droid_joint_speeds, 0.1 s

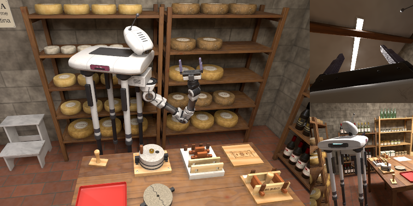R joints -19 48 35 131 140 -23 -45, 530 -119 574, -21 -15 96, -98 7 -21, 110. Torso joints 599. Base. Camera 579 -1317 951, -19 85 -50, 97 22 1

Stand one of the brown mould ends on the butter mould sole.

[-0.26, 0.06, 0.32, 0.12, 0.04, 0.51, 0.01, 0.00, -0.001, 0.000, 0.000, 0.00]
